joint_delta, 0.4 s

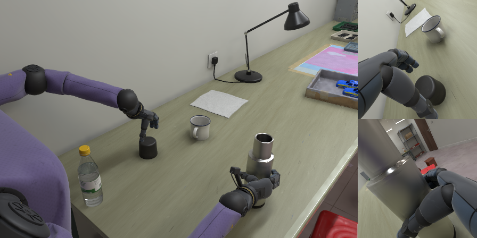R joints 44 19 -12 65 21 -21 81, 760 -320 115, 73 61 -32, 64 -77 -1, 83, tips 16 -12 104, 26 92 107, 7 92 107. L joints 100 12 -107 66 59 -68 86, 686 100 126, 0 -1 -100, -94 -34 0, 83, tips 17 11 104, 26 -92 107, 7 -92 107. Torso joints 271. Camera 38 -637 766, 64 57 -51, 67 -74 0

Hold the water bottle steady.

R363616541728579424517500t500501501i500501500m500501500 L549514532637522528389500t500500501i500500500m500499500
